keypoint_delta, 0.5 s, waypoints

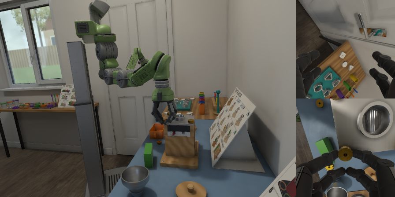R 53 272 764, 1 100 0, 93 -1 -38, 21, tips 18 -18 147, 18 18 146, -18 8 143, -18 -8 143. L 12 137 1911, 44 81 39, 61 -59 54, 98, tips 19 57 147, 18 -57 147, -18 -57 147, -18 57 147. Base. Camera 466, -2 21 98, 100 8 0

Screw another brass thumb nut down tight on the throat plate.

R490501512531499511469499491t500507498i500492497m500502500r500498500 L500500500503497502498503498t500500500i500500500m500500500r500500500 B500500500
